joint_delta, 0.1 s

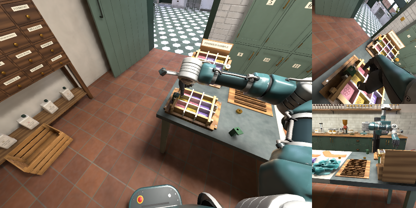R joints 87 54 -90 114 50 -86 81, 555 -198 120, -2 -7 -100, 94 -34 0, 25, tips 15 19 124, 15 75 126, 7 43 73, -10 40 65, -21 38 59. Torso joints 639. Base. Camera 130 -11 555, 62 -6 -78, -10 -99 0

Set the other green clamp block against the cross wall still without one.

R492630510561543644304499t500500500i500500500m500500499r500500500l501500500
